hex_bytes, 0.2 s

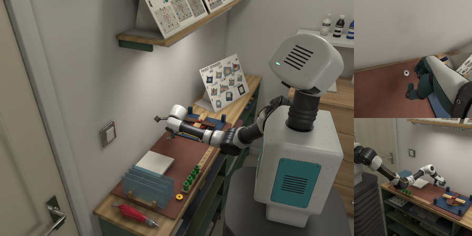R -44 908 1256, 0 100 0, -25 0 97, 23, tips 17 20 107, 17 73 108, 6 43 74, -10 40 66, -22 39 59. Base. Camera 970, -1 54 84, 100 1 0

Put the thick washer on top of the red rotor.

80E85481F80E7FC849C537FA7F97FB8067D67FA800800800800800800800800800800800800
